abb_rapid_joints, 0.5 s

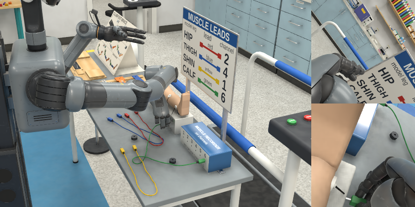R joints 77 0 -71 47 -118 95 -24, 528 147 50, 12 35 -93, -5 -93 -36, 6, tips 16 37 122, 25 58 124, 6 60 123, -14 43 57. L joints -13 24 47 132 -98 63 -111, 441 331 390, 60 -80 -2, -78 -59 21, 96, tips 17 13 122, 29 -106 123, 6 -107 125, -18 -107 121. Torso joints 655. Base. Camera 110 -1360 941, 22 86 -46, 97 -24 0
T_ROB_R: MoveAbsJ [76.5,0.5,-70.6,47.4,-118.4,95.0,-23.8], vmax, fine, tool0;
T_ROB_R: g_MoveTo 5.9;
T_ROB_R: Set_thumb [16.1,36.8,122.1];
T_ROB_R: Set_index [24.5,58.4,124.4];
T_ROB_R: Set_middle [5.6,60.1,123.4];
T_ROB_R: Set_ring [-13.5,42.6,56.7];
T_ROB_L: MoveAbsJ [-13.5,24.5,47.4,131.9,-97.9,63.3,-110.6], vmax, fine, tool0;
T_ROB_L: g_MoveTo 96.0;
T_ROB_L: Set_thumb [16.8,12.6,122.0];
T_ROB_L: Set_index [29.1,-106.0,123.5];
T_ROB_L: Set_middle [5.6,-106.9,124.6];
T_ROB_L: Set_ring [-18.0,-107.0,121.0];
Set_torso [655.1];
Set_base [0.0,0.0,0.0];

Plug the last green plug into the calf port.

T_ROB_R: MoveAbsJ [77.0,-0.4,-70.5,44.9,-118.6,94.2,-25.1], vmax, fine, tool0;
T_ROB_R: g_MoveTo 0.0;
T_ROB_R: Set_thumb [22.4,67.5,106.7];
T_ROB_R: Set_index [22.5,39.2,116.0];
T_ROB_R: Set_middle [5.6,45.4,116.0];
T_ROB_R: Set_ring [-13.5,43.7,55.6];
T_ROB_L: MoveAbsJ [-13.4,24.5,47.3,131.7,-97.9,63.3,-110.6], vmax, fine, tool0;
